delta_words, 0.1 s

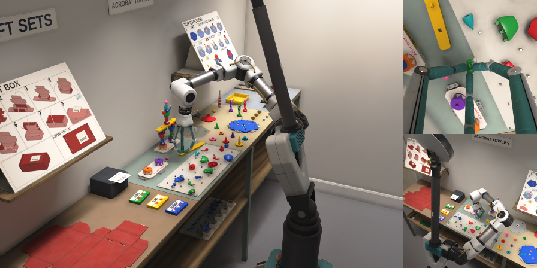R -86 945 1949, -7 99 10, 15 11 -98, 10, tips 0 -11 199, 10 6 199, -10 5 199. Camera 1002, 0 40 91, 100 0 0

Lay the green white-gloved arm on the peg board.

R right 5 down 6 near 72 tipnear 2 cw 8 close 10t500506498i492496498m508494497
